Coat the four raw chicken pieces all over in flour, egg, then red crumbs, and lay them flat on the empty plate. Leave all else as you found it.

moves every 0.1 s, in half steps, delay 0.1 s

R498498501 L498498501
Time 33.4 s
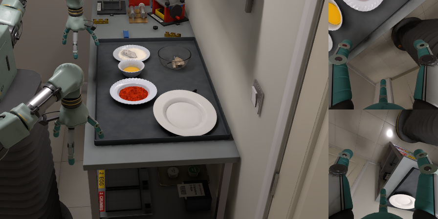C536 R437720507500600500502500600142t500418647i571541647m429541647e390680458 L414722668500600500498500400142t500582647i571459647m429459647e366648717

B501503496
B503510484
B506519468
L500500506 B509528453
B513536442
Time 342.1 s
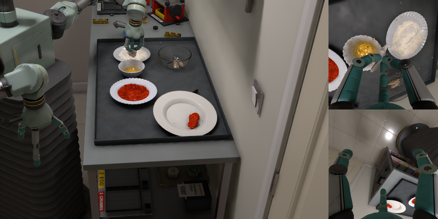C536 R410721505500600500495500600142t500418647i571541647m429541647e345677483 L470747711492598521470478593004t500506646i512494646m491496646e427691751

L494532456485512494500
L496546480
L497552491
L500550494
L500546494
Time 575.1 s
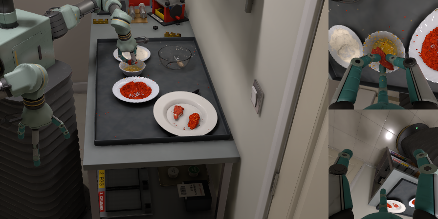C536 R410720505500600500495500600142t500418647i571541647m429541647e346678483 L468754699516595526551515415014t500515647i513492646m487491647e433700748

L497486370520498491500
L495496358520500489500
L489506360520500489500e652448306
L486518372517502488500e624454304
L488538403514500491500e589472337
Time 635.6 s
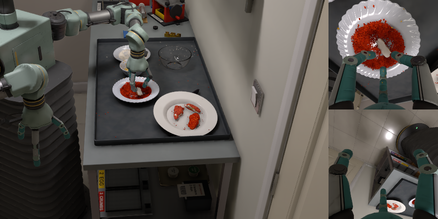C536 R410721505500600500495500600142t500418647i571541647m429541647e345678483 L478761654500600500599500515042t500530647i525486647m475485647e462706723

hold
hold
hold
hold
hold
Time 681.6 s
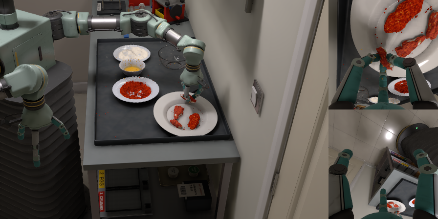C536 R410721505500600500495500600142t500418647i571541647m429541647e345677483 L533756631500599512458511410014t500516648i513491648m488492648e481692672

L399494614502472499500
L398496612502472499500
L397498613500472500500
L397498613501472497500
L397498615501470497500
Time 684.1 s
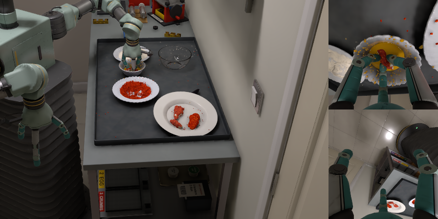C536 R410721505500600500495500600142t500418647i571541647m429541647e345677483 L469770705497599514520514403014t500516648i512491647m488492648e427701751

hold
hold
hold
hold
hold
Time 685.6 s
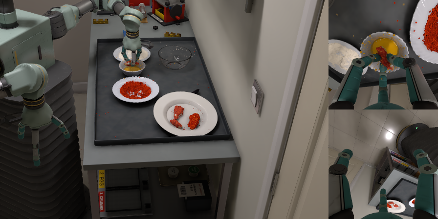C536 R410720505500600500495500600142t500418647i571541647m429541647e345677483 L470758701497599514520514403014t500516648i512491647m488492648e430700750

L519492361504498501500
L519496354505500503500
L519498354507500502500
L518504359
L516520377504500501500
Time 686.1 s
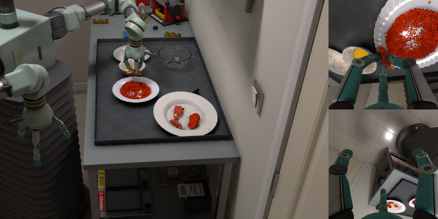C536 R411721505500600500495500600142t500418647i571541647m429541647e345677483 L474756675496598518520519404014t500516648i512491647m488492648e455694731

L511540401
L507560439
L502570470
L499564490
L499550496
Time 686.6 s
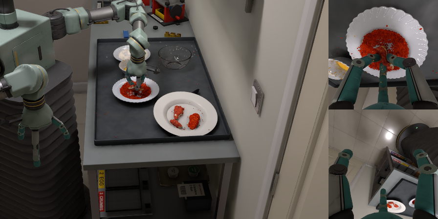C536 R410721505500600500495500600142t500418647i571541647m429541647e345677483 L477764656496598521520521404014t500516648i512491647m488492648e469697713

L501528489
L502512482
L504502473
L505498471
L504498473
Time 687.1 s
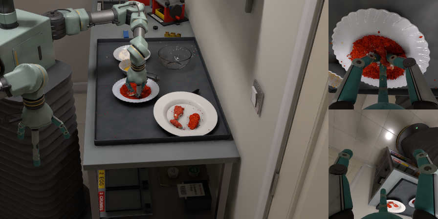C536 R410721505500600500495500600142t500418647i571541647m429541647e345677483 L477770653496598520520521404014t500516648i512491647m488492648e470701710

L502498480
L501498489
hold
hold
hold
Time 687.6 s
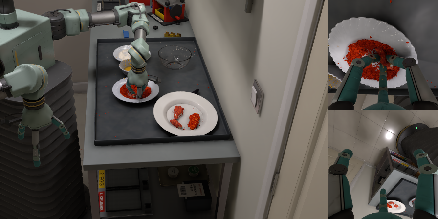C536 R410721505500600500495500600142t500418647i571541647m429541647e345677483 L478770650496598520520521404014t500516648i512491647m488492648e472701707

hold
hold
hold
hold
hold
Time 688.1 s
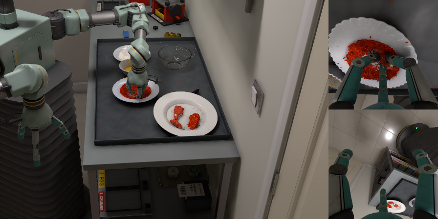C536 R410721505500600500495500600142t500418647i571541647m429541647e345677483 L478770649496598520520520404014t500516648i512491647m488492648e472701707

hold
hold
hold
hold
hold
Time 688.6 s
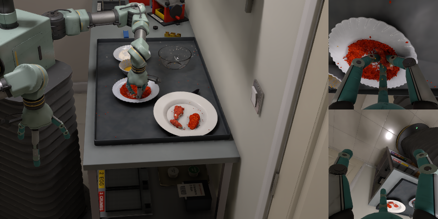C536 R410721505500600500495500600142t500418647i571541647m429541647e345677483 L478770649496598520520520404014t500516648i512491647m488492648e472701707

hold
hold
hold
hold
hold
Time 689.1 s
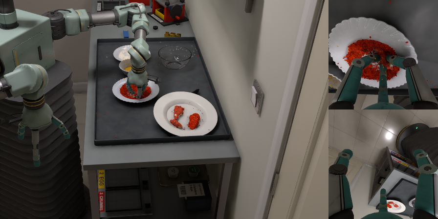C536 R410721505500600500495500600142t500418647i571541647m429541647e345677483 L478770649496598520520520404014t500516648i512491647m488492648e472701707

hold
hold
hold
hold
hold
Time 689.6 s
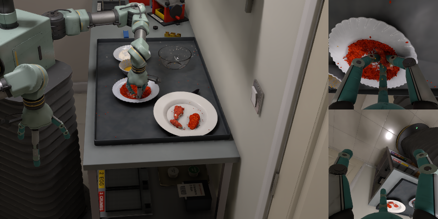C536 R410721505500600500495500600142t500418647i571541647m429541647e345677483 L478770649496598520520520404014t500516648i512491647m488492648e472701707

hold
hold
hold
hold
hold
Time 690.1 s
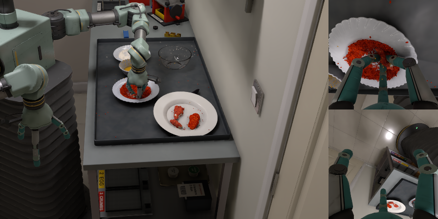C536 R410721505500600500495500600142t500418647i571541647m429541647e345677483 L478770649496598520520520404014t500516648i512491647m488492648e472701707

hold
hold
hold
hold
hold
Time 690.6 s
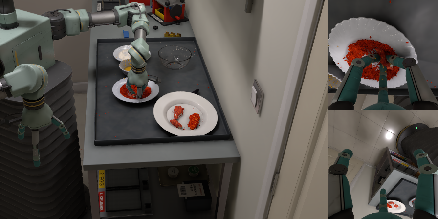C536 R410721505500600500495500600142t500418647i571541647m429541647e345677483 L478770649496598520520520404014t500516648i512491647m488492648e472701707

hold
hold
hold
hold
hold
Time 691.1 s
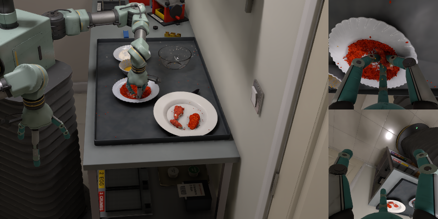C536 R410721505500600500495500600142t500418647i571541647m429541647e345677483 L478770649496598520520520404014t500516648i512491647m488492648e472701707

hold
hold
hold
hold
hold
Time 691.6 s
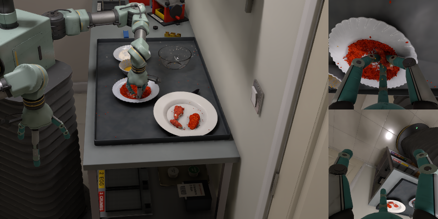C536 R410721505500600500495500600142t500418647i571541647m429541647e345677483 L478770649496598520520520404014t500516648i512491647m488492648e472701707

hold
hold
hold
hold
hold
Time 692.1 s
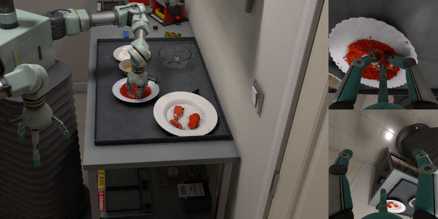C536 R410721505500600500495500600142t500418647i571541647m429541647e345677483 L478770649496598520520520404014t500516648i512491647m488492648e472701707

hold
hold
hold
hold
hold
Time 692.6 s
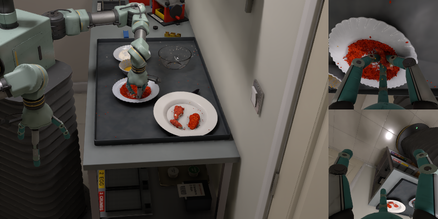C536 R410721505500600500495500600142t500418647i571541647m429541647e345677483 L478770649496598520520520404014t500516648i512491647m488492648e472701707

hold
hold
hold
hold
hold
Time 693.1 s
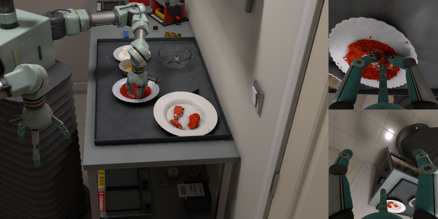C536 R410721505500600500495500600142t500418647i571541647m429541647e345677483 L478770649496598520520520404014t500516648i512491647m488492648e472701707

hold
hold
hold
hold
hold
